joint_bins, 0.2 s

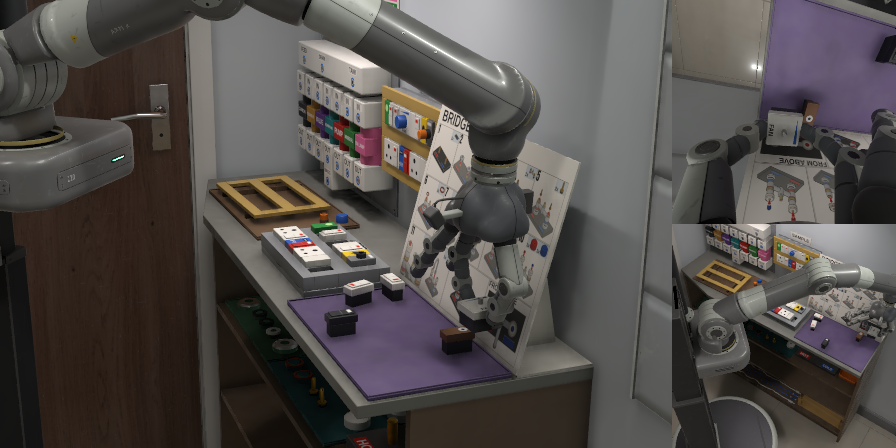R joints 6 62 15 59 -33 76 -153, 762 38 101, -6 5 -100, -75 66 8, 39, tips 0 -33 175, 30 116 164, 0 29 177, -30 115 164. Torso joints 855. Base. Camera 1068 -1284 633, -35 89 -30, 93 36 0

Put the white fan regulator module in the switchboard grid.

128 107 131 164 133 111 144 41 128 127 128 128 125 130 128 129 129 128 124 130 128 128 128 128
